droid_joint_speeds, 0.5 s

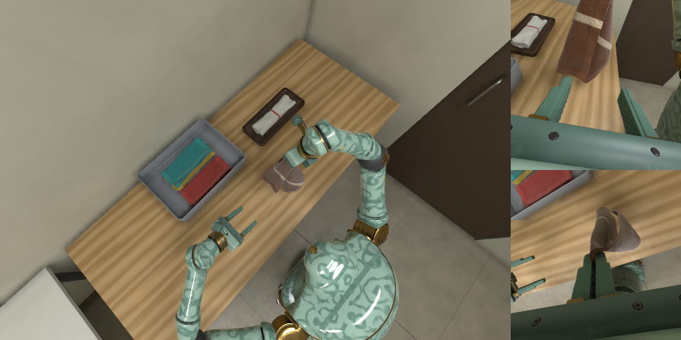R joints 164 26 -84 67 -128 156 -4, 530 -165 408, 25 12 -96, -17 -97 -16, 3. L joints 126 50 -75 106 -55 64 -54, 528 56 268, -3 -92 -40, -100 3 1, 60. Torso joints 90. Base. Camera 393 121 1180, 24 -22 -94, -72 -69 -2

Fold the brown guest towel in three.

[0.00, 0.00, 0.00, 0.00, 0.00, 0.00, 0.00, 1.00, 0.00, 0.00, 0.00, 0.00, 0.00, 0.00, 0.00, 0.45, 0.000, 0.000, 0.000, 0.000]
